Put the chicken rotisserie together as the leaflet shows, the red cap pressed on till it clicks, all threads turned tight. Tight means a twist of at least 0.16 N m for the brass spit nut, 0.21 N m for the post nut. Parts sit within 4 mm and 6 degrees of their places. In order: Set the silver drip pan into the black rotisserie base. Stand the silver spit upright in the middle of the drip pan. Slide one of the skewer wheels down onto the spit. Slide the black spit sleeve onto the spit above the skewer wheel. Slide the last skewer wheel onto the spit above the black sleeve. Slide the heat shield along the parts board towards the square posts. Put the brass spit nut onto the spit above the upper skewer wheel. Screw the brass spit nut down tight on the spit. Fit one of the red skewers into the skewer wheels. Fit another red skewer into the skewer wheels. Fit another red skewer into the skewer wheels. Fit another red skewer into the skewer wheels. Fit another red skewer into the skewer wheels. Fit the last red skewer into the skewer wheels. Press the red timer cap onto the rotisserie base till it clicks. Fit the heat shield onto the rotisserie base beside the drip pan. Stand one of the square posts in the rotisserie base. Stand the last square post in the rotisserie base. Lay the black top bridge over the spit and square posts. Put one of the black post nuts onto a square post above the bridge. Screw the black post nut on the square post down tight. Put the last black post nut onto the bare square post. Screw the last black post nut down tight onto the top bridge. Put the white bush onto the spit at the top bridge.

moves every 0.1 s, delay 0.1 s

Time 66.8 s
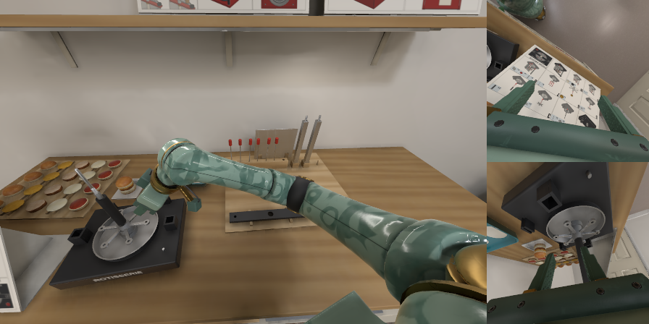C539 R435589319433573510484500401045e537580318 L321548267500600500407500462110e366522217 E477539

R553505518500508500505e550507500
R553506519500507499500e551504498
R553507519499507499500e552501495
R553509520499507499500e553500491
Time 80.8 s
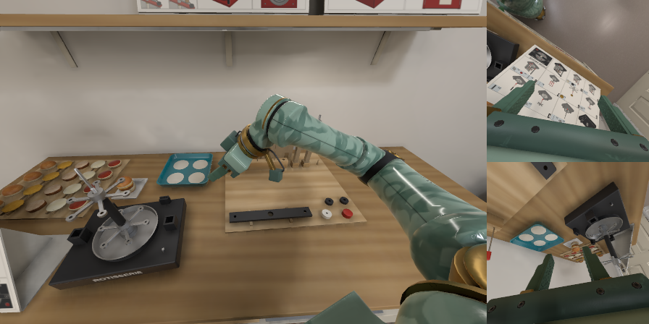C539 R480571331437574523465500406050e580563323 L321548267500600500407500462110e366522217 E477539

B499499505
B499499508
B499498510
B498498511
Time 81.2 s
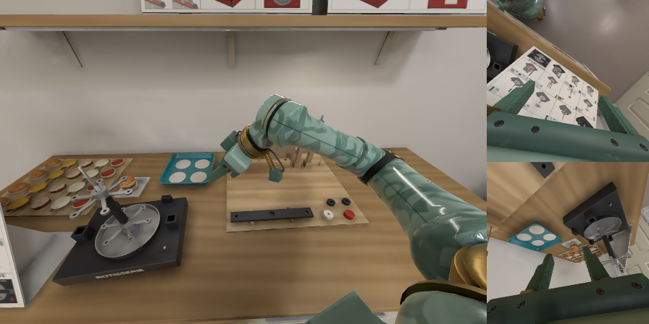C539 R480571331437574523465500406050e580563323 L321548267500600500407500462110e366522218 E477539

B498498512
B497497514
B497497516
B497497516
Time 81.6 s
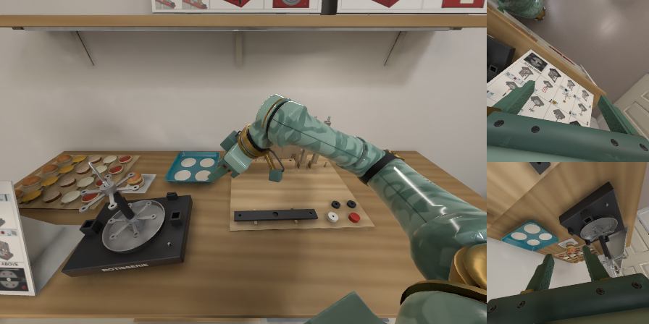C539 R480571331437574523465500406050e580563322 L321548267500600500407500462110e366522218 E477539

B498497517
B497497517
B497497517
B497497517
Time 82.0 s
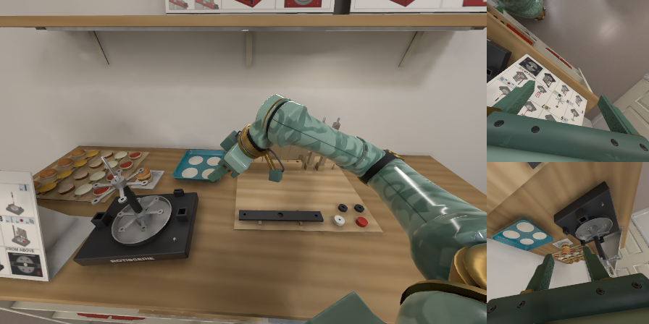C539 R480571331437574523465500406050e580563322 L321548267500600500407500462110e366522218 E477539

B498497517
B497497516
B497497515
B498497514
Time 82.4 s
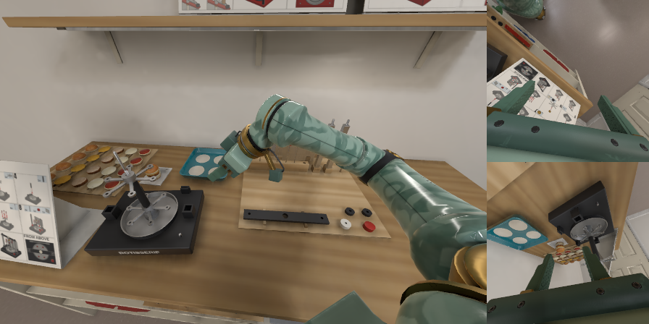C539 R480571331437574523465500406050e580563322 L321548267500600500407500462110e366522218 E477539

B498498512
R500500500 B498498510
B499498508
B499499506
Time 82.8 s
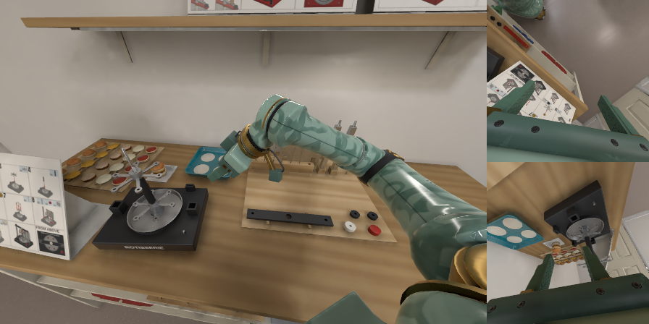C539 R480571331437574523465500406050e580563323 L321548267500600500407500462110e366522217 E477539

B499499504
hold
hold
B500500501
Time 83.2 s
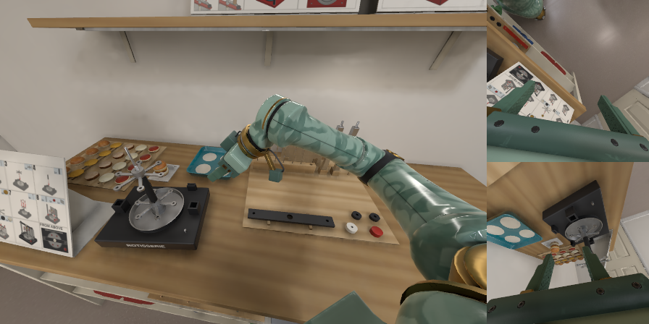C539 R480571331437574523465500406050e579563323 L321548267500600500407500462110e366522217 E477539

hold
B500500502
B500500503
B499500504
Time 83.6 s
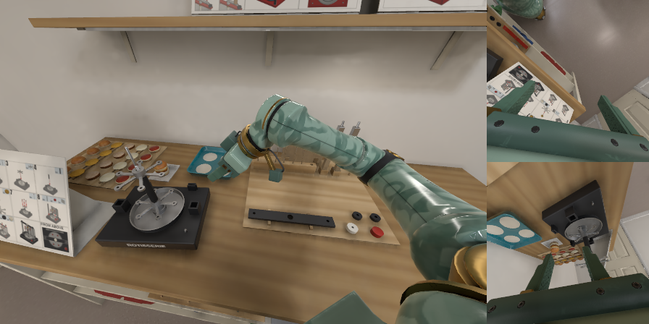C539 R480571331437574523465500406050e580563323 L321548267500600500407500462110e366522217 E477539

B499499504
B499499504
B499499504
B499499505
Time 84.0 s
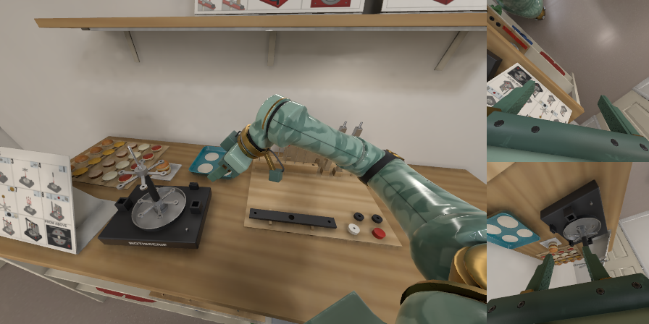C539 R480571331437574523465500406050e579563323 L321548267500600500407500462110e366522217 E477539

B499499506
B499499506
B499499506
B499499507
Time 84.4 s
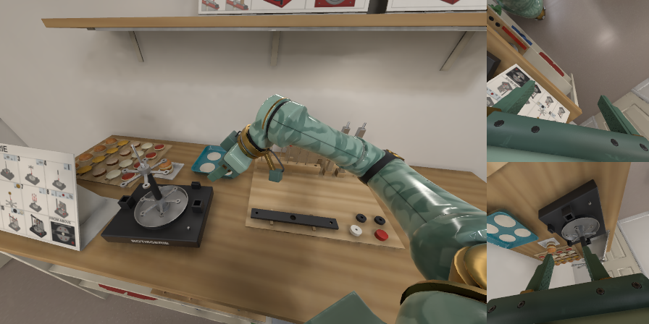C539 R480571331437574523465500406050e580563323 L321548267500600500407500462110e366522217 E477539

B499498508
B499498508
B499499508
B499499508
